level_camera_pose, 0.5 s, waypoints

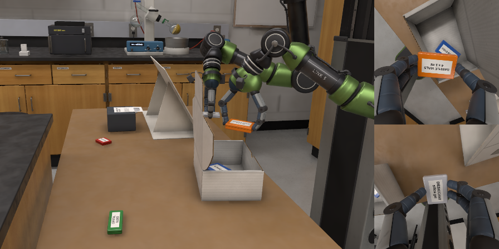R 89 332 1255, 0 100 -1, 2 1 100, 40, tips 0 -29 145, 12 28 146, -12 28 146. L 159 291 992, -5 99 -10, -91 0 42, 70, tips 0 44 145, 12 -43 147, -12 -43 147. Base. Camera 464, 1 29 96, 100 -3 0
R522583564500600499502501600040t500500500i500500500m500500500 L540573498495599490409500542070t500500500i500500500m500500500 B500500500

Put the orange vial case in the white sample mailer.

R522583562500600500502500600025t500513497i500488497m500488497 L539573496495599491409500542055t500484498i500514499m500514499 B501501500
